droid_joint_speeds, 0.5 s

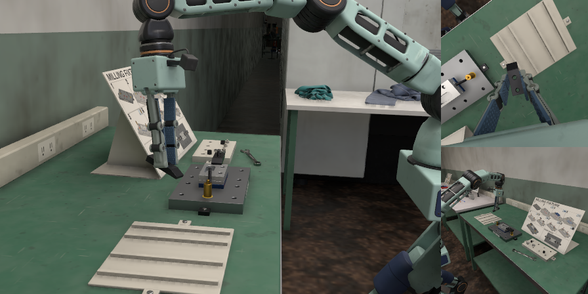R joints -2 54 37 51 -19 85 48, 614 236 145, -12 14 -98, 32 94 10, 25. Torso joints 321. Base. Camera 413 1092 387, 11 -96 -25, -99 -12 3

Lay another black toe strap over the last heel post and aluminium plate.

[0.13, -0.16, 0.15, 0.38, -0.34, -0.06, -1.03, 0.89, 0.001, 0.000, 0.000, 0.000]
